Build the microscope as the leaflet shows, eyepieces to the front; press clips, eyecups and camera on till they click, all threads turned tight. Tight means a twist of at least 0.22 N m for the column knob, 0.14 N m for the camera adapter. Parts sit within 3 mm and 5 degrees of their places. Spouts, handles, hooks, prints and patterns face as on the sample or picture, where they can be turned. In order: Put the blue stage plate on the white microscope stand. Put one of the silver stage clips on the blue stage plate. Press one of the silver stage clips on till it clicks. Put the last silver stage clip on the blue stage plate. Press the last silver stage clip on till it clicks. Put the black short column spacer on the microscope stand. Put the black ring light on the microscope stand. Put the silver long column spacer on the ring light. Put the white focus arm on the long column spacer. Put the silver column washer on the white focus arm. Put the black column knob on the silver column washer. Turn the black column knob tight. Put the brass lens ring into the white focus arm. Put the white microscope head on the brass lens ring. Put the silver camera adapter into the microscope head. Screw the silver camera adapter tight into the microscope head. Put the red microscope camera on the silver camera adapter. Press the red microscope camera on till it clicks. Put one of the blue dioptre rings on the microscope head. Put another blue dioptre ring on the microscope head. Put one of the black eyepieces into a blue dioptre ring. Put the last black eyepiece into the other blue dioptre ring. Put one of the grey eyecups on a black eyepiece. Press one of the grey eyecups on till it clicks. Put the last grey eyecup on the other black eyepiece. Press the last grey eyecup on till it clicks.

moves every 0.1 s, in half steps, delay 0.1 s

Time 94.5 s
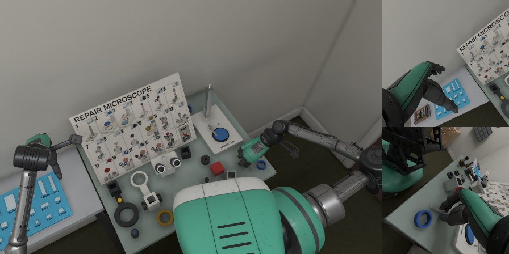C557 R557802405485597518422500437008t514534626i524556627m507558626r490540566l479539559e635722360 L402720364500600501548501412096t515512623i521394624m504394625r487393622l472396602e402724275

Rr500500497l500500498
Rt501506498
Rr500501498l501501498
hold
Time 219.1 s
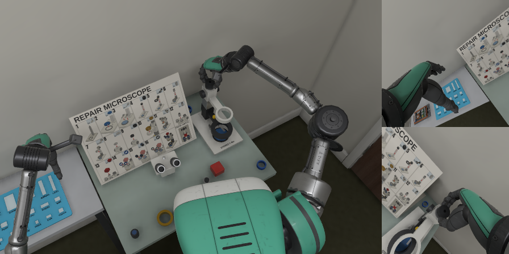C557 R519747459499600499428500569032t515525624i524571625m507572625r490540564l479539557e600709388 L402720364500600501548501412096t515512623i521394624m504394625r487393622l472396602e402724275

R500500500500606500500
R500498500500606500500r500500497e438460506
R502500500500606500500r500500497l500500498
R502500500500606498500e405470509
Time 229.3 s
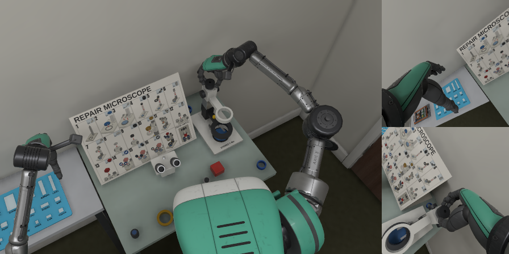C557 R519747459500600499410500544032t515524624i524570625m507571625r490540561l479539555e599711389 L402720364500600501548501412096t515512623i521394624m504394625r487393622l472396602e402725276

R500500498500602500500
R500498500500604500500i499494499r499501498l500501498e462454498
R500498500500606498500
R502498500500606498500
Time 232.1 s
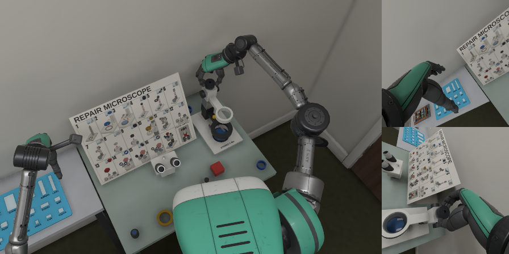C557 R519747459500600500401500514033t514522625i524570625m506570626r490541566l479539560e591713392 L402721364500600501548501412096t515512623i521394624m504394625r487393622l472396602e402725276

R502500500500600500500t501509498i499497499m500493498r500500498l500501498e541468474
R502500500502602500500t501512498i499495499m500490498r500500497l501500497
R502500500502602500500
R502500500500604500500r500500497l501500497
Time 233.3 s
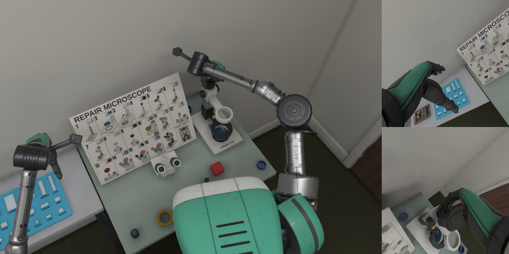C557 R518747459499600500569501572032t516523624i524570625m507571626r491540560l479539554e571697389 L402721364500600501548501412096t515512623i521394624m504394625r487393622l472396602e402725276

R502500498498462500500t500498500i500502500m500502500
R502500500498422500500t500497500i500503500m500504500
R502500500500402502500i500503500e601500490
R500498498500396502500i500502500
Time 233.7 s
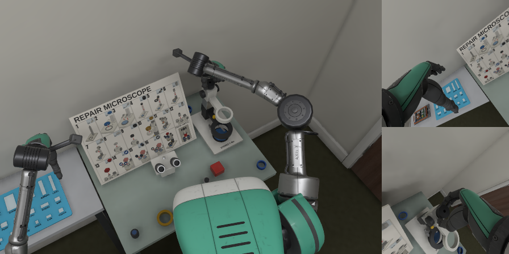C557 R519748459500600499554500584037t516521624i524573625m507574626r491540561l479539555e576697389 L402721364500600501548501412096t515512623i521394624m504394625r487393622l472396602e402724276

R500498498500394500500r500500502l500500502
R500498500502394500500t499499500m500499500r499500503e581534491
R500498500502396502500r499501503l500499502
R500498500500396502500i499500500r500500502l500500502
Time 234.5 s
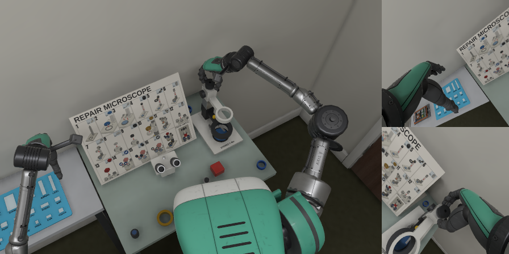C557 R519747459501600500419501559041t515519624i523575625m507575626r490540565l479539558e600710389 L402720364500600501548501412096t515512623i521394624m504394625r487393622l472396602e402724276

R498498500500408502500t500505500i500495500m500494500
R498500500500438502500m500495500
R500500500502468502500t500505500i500495500m500495500
Rt500499500i500495500m500499500
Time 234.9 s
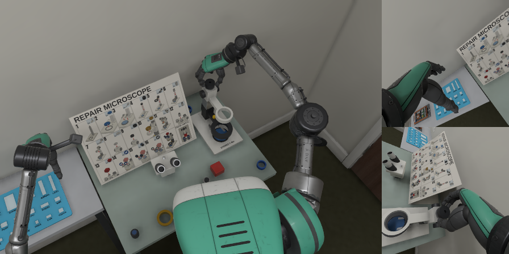C557 R519747459500600499400500500034t515522624i523571625m506571626r490540566l478539559e588714394 L402721364500600501548501412096t515512623i521394624m504394625r487393622l472396602e402725276

R502500498500498500500t500504499i500499499m500498499
Rt500508498i500497499m500496498r500500498l501501498
Rt500512498i499496499m500494498r500500497
R500498500500514498500t500513497i499494499m500493498l501501497
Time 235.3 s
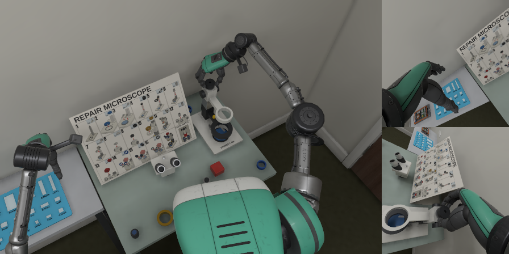C557 R519747459499600500400499495033t516523624i524571625m506571625r490540566l478539559e586715394 L402720364500600501548501412096t515512623i521394624m504394625r487393622l472396602e402725276

R500498500500542498500i499493499r500500497e543484487
R500498498500570500500t501514497m500492498r500500497l500500498
R502498498500588500500r500500497l500500498
R502500498502596500500r500500497l500500498
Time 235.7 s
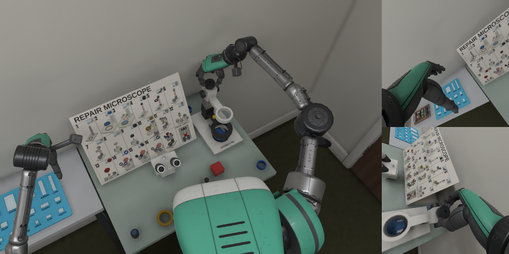C557 R519747459500600500403500523031t515524624i524570625m506570625r490540562l479540556e594712391 L402720364500600501548501412096t515512623i521394624m504394625r487393622l472396602e402724276

R500500498502600500500l500501498e528464476
R500500498500600500500i499493498r500501497l500501498
R500500500500602500500
R500500500500606500500t502513497r500501498l500501498e456454499
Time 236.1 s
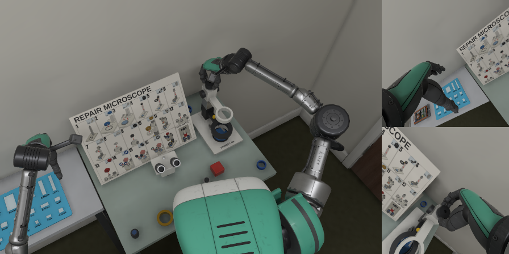C557 R519747459499600500442500581031t515524624i524570625m506571625r490540559l478541553e600706387 L402721364500600501548501412096t515512623i521394624m504394625r487393622l472396602e402725276

R502498498500606498500
R502498500500606498500e423478514
R500500500500606498500r499501499l500500499
R500498498500604498500t501509498i499495499m500495498r500501499
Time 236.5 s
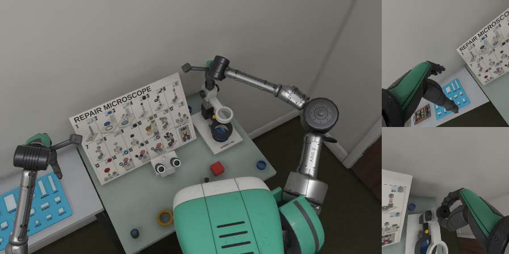C557 R518747459499600500515500599031t516524624i524571625m506570625r490541557l478542551e588698388 L402721364500600501548501412096t515512623i521394624m504394625r487393622l472396602e402725276

R500498498500596498500t500502500i500499500m500499500r500500501l500500501
R500498498500574500500t499500500i500501500m500501500r500499501l500500501e418504505
R500498498500530500500t499499500i500502500m500502500
R502500498500492500500t500499500i500502500m500502500
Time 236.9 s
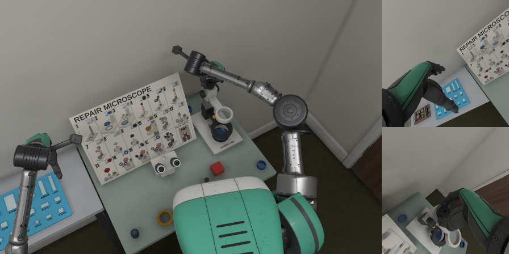C557 R518748459499600500574500568033t516523624i524571625m507571626r490541557l478542552e569699390 L402721364500600501548501412096t515512623i521394624m504394625r487393622l472396602e402725276

R502500498500472500500t500498500i500503500m500502500
R502500498500466500500t500497500i500502500m500502500
R500498500500464500500i500501500m500502500r500500501l501499501
R500498500500464500500r500498503l501498503
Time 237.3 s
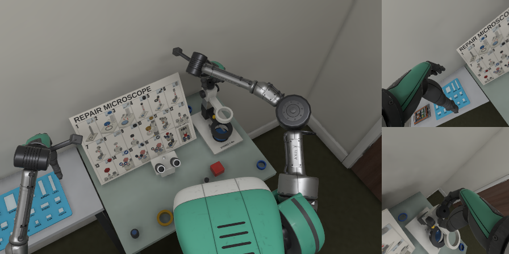C557 R519748459499600500564500577038t515521624i524574625m507574626r490541557l478542552e574698390 L402720364500600501548501412096t515512623i521394624m504394625r487393622l472396602e402725276

R500498500500464500500t500499500r500499506l500499502e533496495
R500500500500456500500l501498503
R500500498500432500500l501499504
R502500498500408500500r500500502e583520491
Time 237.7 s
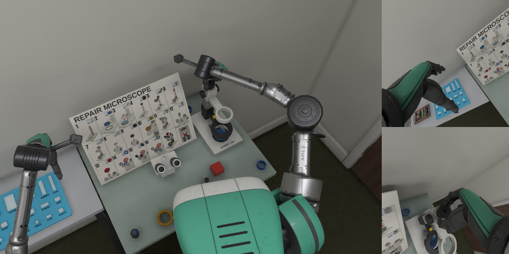C557 R518747459500600500539500592040t515519624i524575625m507575625r490540563l478540555e582698389 L402721364500600501548501412096t515512623i521394624m504394625r487393622l472396602e402725276

R504498499500398502500r500500502l500500503
R502498498500396502500r500500502
R502500500500398502500
R502500502500400500500l500500501e524532502
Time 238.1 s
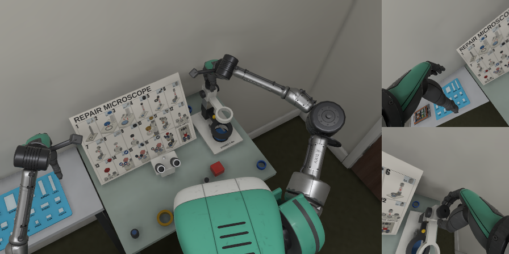C557 R519747458500600500469500595040t515519624i524575625m507575625r490540565l479539559e597704388 L402720364500600501548501412096t515512623i521394624m504394625r487393622l472396602e402724276

R502500502500400500500
R500498502500400502500
R500500502500398502500
R500500500500400502500t500503500i500498500m500497500
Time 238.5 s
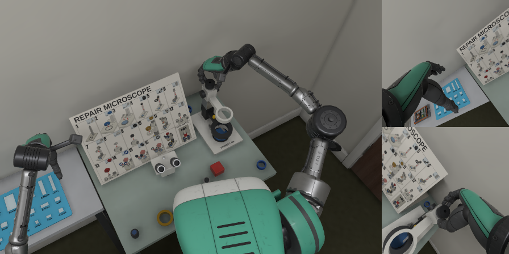C557 R519747459501600500413500550040t515519624i524575625m507575626r490540566l478539560e599711389 L402720364500600501548501412096t515512623i521394624m504394625r487393622l472396602e402724276

R498500500500426502500t500505500i500495500m500495500
R498500500500462502500t500505500m500495500
R500500498500512500500t500504500i500495500m500494500e513494496
R502498498500554498500t500499500i500495500m500499500
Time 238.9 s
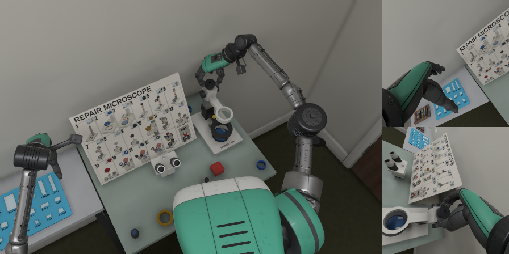C557 R519748459499600500400499499034t515522625i524571625m507571626r490540566l478539560e588715394 L402721364500600501548501412096t515512623i521394624m504394625r487393622l472396602e402724276

R504500499500580498500i500498500
R502500498500594500500t501506499m499495498e557474471
R502500500500600500500t501512498i499496499m499492498r500500498l501501498
R502500500500602500500t501516496i498493498m499490497r500500497
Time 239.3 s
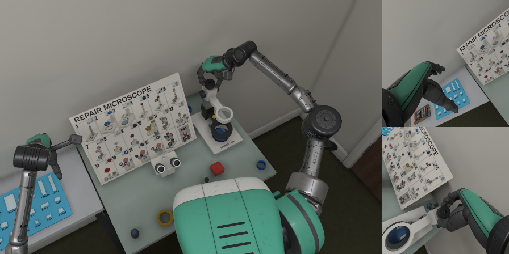C557 R519747459500600500413500548033t515522625i525569626m507572626r490540566l478539560e598711389 L402720364500600501548501412096t515512623i521394624m504394625r487393622l472396602e402724276

R502500500502604500500t501514497m500490497l501500497e492458489
R502500500502604500500r500500497l501500497
R502500500500606500500t500512497r500500497
R502500500500606500500i499492498r500500497l500500498e425466510
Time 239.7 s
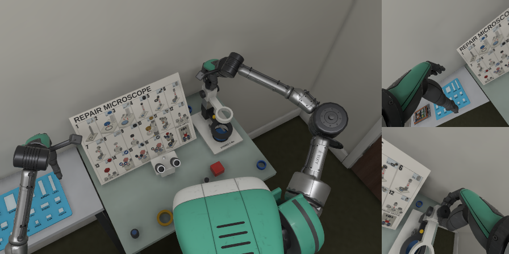C557 R518747459499600500469500595030t516525624i524570625m506571626r490540563l479539556e597703387 L402720364500600501548501412096t515512623i521394624m504394625r487393622l472396602e402724276

R504500501500606498500t499512497r500500497l500500498
R504498499500606498500t499511498i499494499m500492498e399480510
R502498498500600500500t499505499i499498499m500497499r500501500l501500500
R503500496500588500500t499500500i500501500m500501500r500500502l500500501e406502505
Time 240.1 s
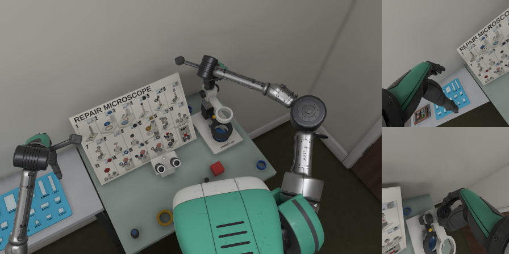C557 R518748459499600500545500590031t516524624i525569625m506570626r490540559l479540554e580697389 L402721364500600501548501412096t515512623i521394624m504394625r487393622l472396602e402725276

R503500496498548500500t500499500i500502500m500502500
R501498496498502500500t500499500i500502500m500503500l500500501
R502500498498454500500t500499500i499502500m500503500
R502500498500418500500t500497500i499503500m500504500
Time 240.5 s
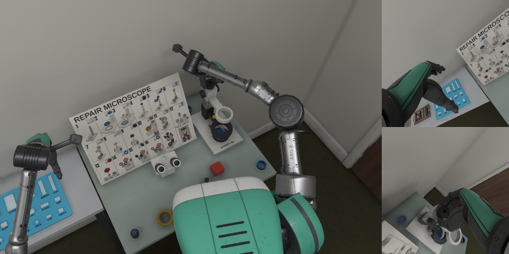C557 R518748459499600500574500568035t516522625i525572625m507572626r490540561l479540555e569698390 L402721364500600501548501412096t515512623i521394624m504394625r487393622l472396602e402725276

R502500498500400500500e603504491
R500498498500394502500m500501500r500500501l500500501
R498500498500394502500t499499500r500500502l500500502e589524488
R500500500500394502500l500500503
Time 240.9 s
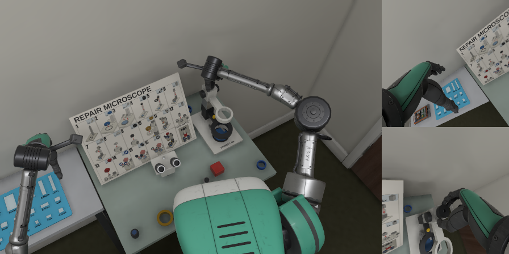C557 R519748459500600500515500599041t516519625i524574625m507576626r490540561l479540555e588699388 L402720364500600501548501412096t515512623i521394624m504394625r487393622l472396602e402725276

R500498500500396502500m500499499r500500502l500500502
R502498500500398502500r500500502l500500502
R500498502502398502500
R500500502502400502500r500500502e491532515
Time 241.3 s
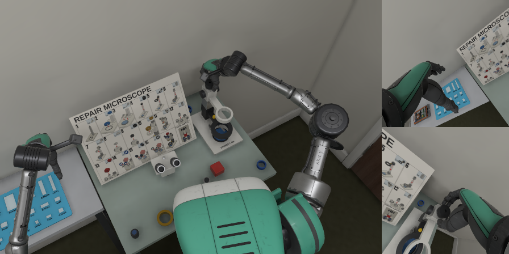C557 R519748458501600499443501582041t515519625i524575625m507575625r490539564l478540558e600707387 L402720364500600501548501412096t515512623i521394624m504394625r487393622l472396602e402725276

R500500502500400502500r500501501
R500498502498396502500t500501500l500500501
R500500500500414502500t500505500i500495500m500496500
R498500500502446502500
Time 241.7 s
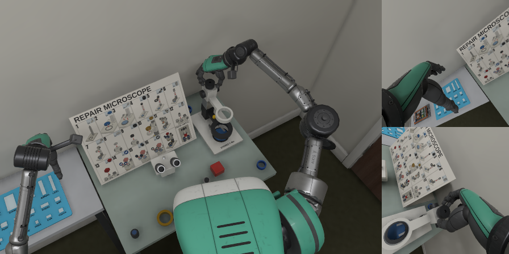C557 R519747459500600500402500521041t515519625i524575625m507575625r490540566l478540559e593713392 L402720364500600501548501412096t515512623i521394624m504394625r487393622l472396602e402725276

R500498500500474500500t499505500i500495500m500496500e468500507
R500498498500490500500t499500500i500495500m500495500
Rt499501500i500499500m499500500
Rt500507498i499498499m500498499l501500499
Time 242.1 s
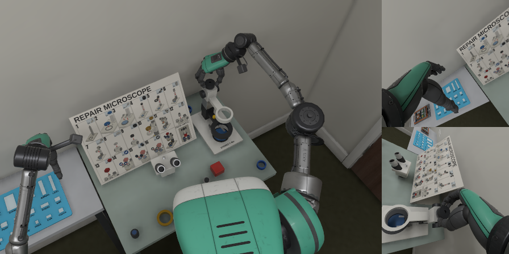C557 R519748459499600500400499495033t515523625i524570626m507571625r490540566l478539560e586714394 L402720364500600501548501412096t515512623i521394624m504394625r487393622l472396602e402725276

Rt501514497i499496499m500496499r500500497l501500497
R502500500500520500500t501516496i499494498m500494498
R500498500500548500500i499493499
R502498500500574498500m500493498r500500497l500500498e563480476 Le500500498
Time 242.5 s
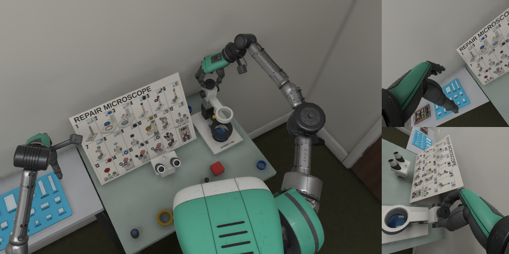C557 R519748459499600500400499501031t515524624i524569625m506571625r491540563l479540557e588714394 L402720364500600501548501412096t515512623i521394624m504394625r487393622l472396602e402725276

R502498500500590500500l500500498
R500498498500598500500i499492498r499500497l500500498
R500498498500600500500r499500497l501501498e522466479
R500498500500602500500
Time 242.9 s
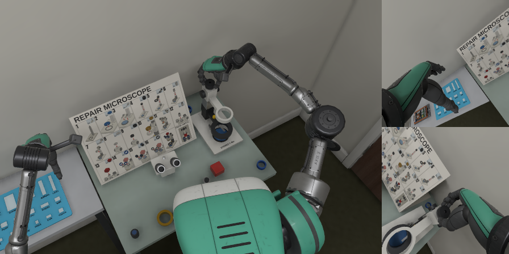C557 R519748459500600500414500551030t515525624i524569626m507571625r491540561l479540555e600710389 L402720364500600501548501412096t515512623i521394624m504394625r487393622l472396602e402725276

R502498498500604500500r500501497l500501498
R502498498500606500500e454452498
R502498500500606498500
R502498498500606498500r500501499l500501498
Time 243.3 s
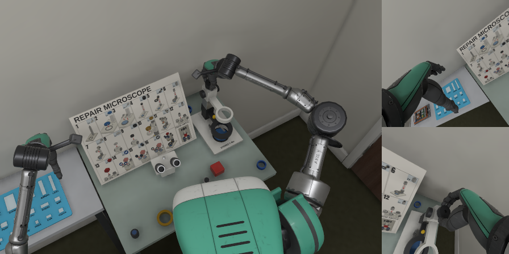C557 R518748459499600500480500598030t515525624i524569625m507571625r490541557l478541553e596701387 L402720364500600501548501412096t515512623i521394624m504394625r487393622l472396602e402725276

R502498498500606498500
R502498498500602500500t500507499i499496499m499496499l500500499
R502498498498594500500t500501500i500499500m500499500r500499500l500499501
R503498496498568500500t500499500i500501500m500501500
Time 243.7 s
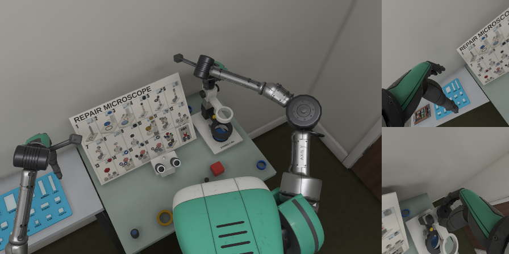C557 R518748459499600501554500584031t516524624i524569625m507571625r490542556l478542551e577697389 L402721364500600501548501412096t515512623i521394624m504394625r487393622l472396602e402725276

R501498496500522498500t500499500i500502500m500502500
R500498498500472500500t500499500i500502500m500503500
R502498498500430500500t500498500i500502500m500503500
R502500498500404500500t500498500i500503500
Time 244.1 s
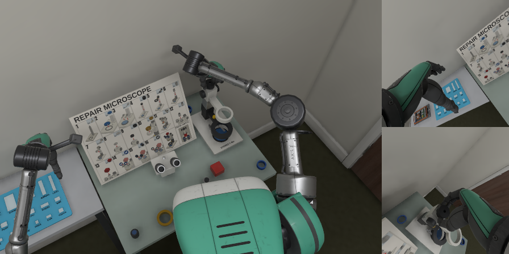C557 R518748459500600500569500572035t516522625i524572625m507573625r490541557l478541552e571698390 L402721364500600501548501412096t515512623i521394624m504394625r487393622l472396602e402725276

R502500498500396500500i500502500e601512490
R500500500500394500500
R500498500500394502500t499498500r500500502l500500503
R500500500500394502500r500501505l501499503
